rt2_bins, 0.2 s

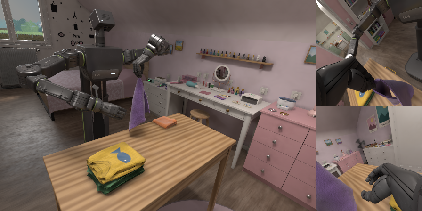R 556 -127 1027, -29 81 -52, 94 34 0, 24, tips 13 21 104, 17 57 105, 4 58 105, -11 58 102, -23 59 92. L 485 23 1183, 2 5 -100, 29 96 6, 1, tips 11 -28 106, 15 -42 105, 3 -41 106, -11 -38 102, -23 -40 92. Base. Camera 1243 -529 1387, -67 64 -37, 66 74 8

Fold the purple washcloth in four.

0 132 147 129 129 130 134 179 128 128 128 128 128 128 128 128 128 128 128 128 128 128 128 125 128 127 128 128 112 254 128 128 128 128 128 128 128 128 128 128 128 128 128 128 128 128 128 128
